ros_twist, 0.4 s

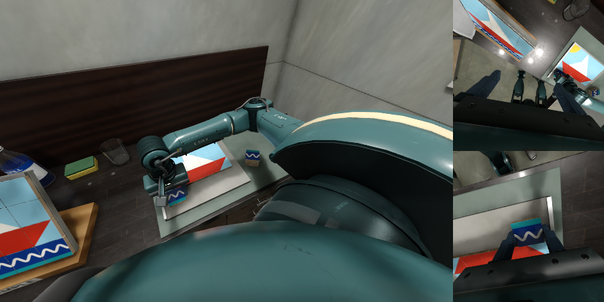R 376 -107 39, 1 -1 -100, 30 95 0, 54. L 462 122 375, 0 0 -100, 1 -100 0, 110. Base. Head -45 46. Camera 87 -57 499, 49 -49 -72, -70 -71 0

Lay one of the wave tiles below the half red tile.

right_twist: {linear: {x: 0.011, y: -0.002, z: -0.012}, angular: {x: 0.00, y: 0.00, z: 0.00}}
right_gripper: {position: 0.069}
left_twist: {linear: {x: 0.000, y: 0.000, z: 0.000}, angular: {x: 0.00, y: 0.00, z: 0.00}}
left_gripper: {position: 0.110}
cmd_vel: {linear: {x: 0.000, y: 0.000}, angular: {z: 0.000}}
head: {pan: 0.00, tilt: 0.00}
